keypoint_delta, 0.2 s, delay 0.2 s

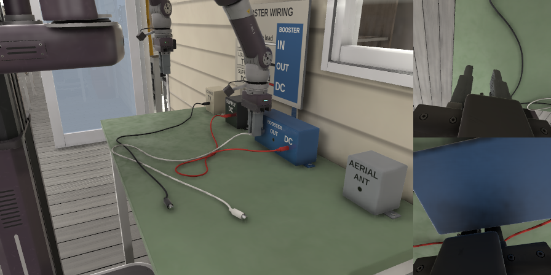R 142 337 949, -2 100 -1, 39 -1 -92, 12. L -165 194 1275, 0 100 1, 38 0 -93, 30. Base. Camera 1145, -1 35 94, 100 2 0

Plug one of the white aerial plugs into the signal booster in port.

R509500503509499491499500514 L501500500499500500499500500 B500500500
